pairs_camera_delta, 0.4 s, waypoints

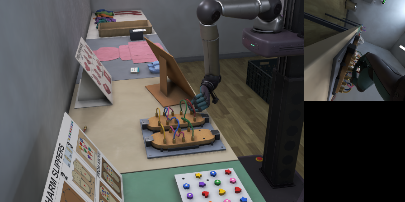R 164 40 1414, -85 49 -18, 37 32 -87, 0, tips 17 39 106, 19 52 108, 7 44 63, -10 41 57, -22 41 52. Base. Camera 689, -4 -91 -42

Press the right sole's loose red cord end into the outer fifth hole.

position x=+0 y=+2 z=+1 rotation rx=+0.1 ry=+0.0 rz=-0.1 thumb thumb_x=+3 thumb_y=+13 thumb_z=-8 index index_x=+3 index_y=-12 index_z=-9 middle middle_x=+0 middle_y=-1 middle_z=+1 ring ring_x=+0 ring_y=+0 ring_z=+1 little little_x=+0 little_y=+0 little_z=+0 | base forward=+0 left=+0 turn_left=+0.0
